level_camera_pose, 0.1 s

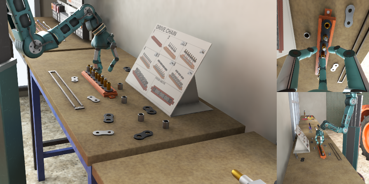R -132 459 1486, 1 100 1, -100 1 -2, 36, tips 0 -27 153, 23 13 153, -23 13 152. Base. Camera 551, 1 35 94, 100 -4 0
R467615622501600501400501498036t500500500i500500500m500500500 B500500500

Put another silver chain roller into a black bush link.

R472615612501600500401501514036i499500500m501500500
